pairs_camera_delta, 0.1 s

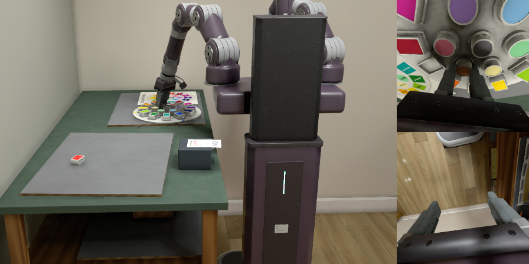R 295 -135 2139, 0 95 32, -100 2 -4, 94. L -173 -135 2232, -24 84 49, -61 26 -75, 30. Base. Camera 637, 0 -95 -32

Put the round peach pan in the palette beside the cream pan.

R: position x=+0 y=+0 z=+0 | L: position x=+0 y=+4 z=+0 rotation rx=+0.2 ry=-0.1 rz=+0.4 grip=-5 | base forward=+0 left=+0 turn_left=+0.0
